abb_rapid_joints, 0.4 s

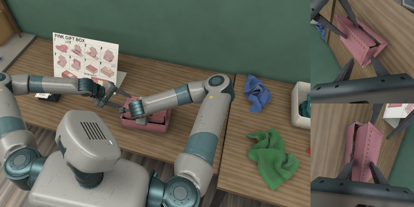R joints 93 16 -113 120 50 -80 23, 580 -13 890, 53 0 -85, 85 1 53, 61. L joints 89 49 -108 117 62 -38 -54, 624 123 906, 40 -50 -77, -57 53 -63, 66. Torso joints 706. Base. Camera -170 -242 1972, 60 15 -79, 20 -98 -3
T_ROB_R: MoveAbsJ [93.4,15.6,-112.6,120.1,50.2,-80.4,23.2], vmax, fine, tool0;
T_ROB_R: g_MoveTo 61.0;
T_ROB_L: MoveAbsJ [89.1,48.8,-107.7,117.1,61.5,-37.5,-53.8], vmax, fine, tool0;
T_ROB_L: g_MoveTo 66.1;
Set_torso [705.6];
Set_base [0.0,0.0,0.0];

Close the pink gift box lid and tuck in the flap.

T_ROB_R: MoveAbsJ [94.2,17.1,-108.5,111.9,70.6,-74.6,8.7], vmax, fine, tool0;
T_ROB_R: g_MoveTo 70.1;
T_ROB_L: MoveAbsJ [90.8,62.5,-109.8,120.2,61.4,-33.6,-59.0], vmax, fine, tool0;
T_ROB_L: g_MoveTo 34.1;
Set_base [0.2,0.0,0.0];
